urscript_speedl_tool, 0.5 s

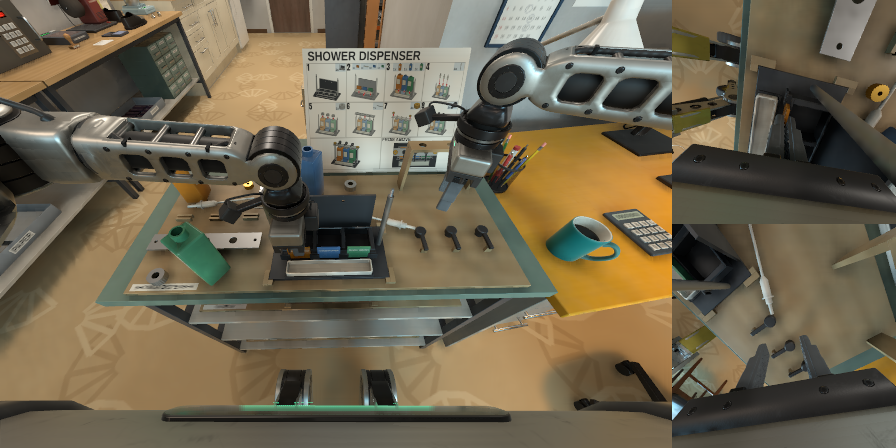R 214 312 315, -1 100 0, 36 0 93, 44. L -74 379 235, 0 100 0, -2 0 100, 3. Base. Head 0 52. Camera 434, 0 79 62, 100 0 0

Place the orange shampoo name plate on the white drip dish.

speedl(in_tool([0.000, 0.000, 0.000, 0.00, 0.00, 0.00]), a=5) # right
rq_move(153) # right
speedl(in_tool([0.002, 0.000, -0.013, 0.00, 0.00, 0.00]), a=5) # left
rq_move(223) # left
set_base([0.000, 0.000, 0.000])
set_head([0.00, 0.00])
